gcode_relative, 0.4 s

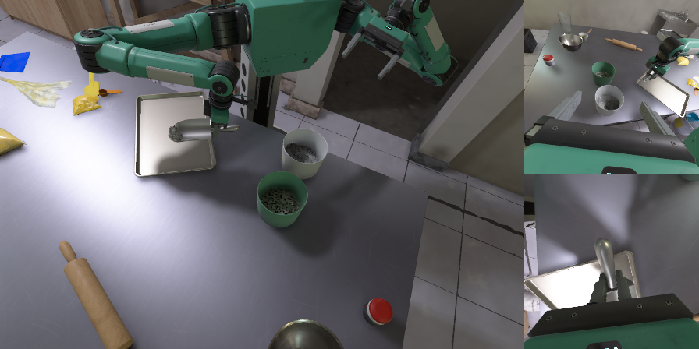R 393 -360 1046, -4 -14 -99, 97 -26 0, 17. L 455 63 1267, 38 -75 -54, -88 -47 4, 110. Camera 1037 -502 1786, -50 25 -83, 34 94 8

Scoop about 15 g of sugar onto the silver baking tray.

T1 G91 G1 X-24.9 Y-43.8 Z-2.8 A12.7 B-3.1 C5.1 S0.0
T2 G91 G1 X-0.2 Y-0.2 Z0.1
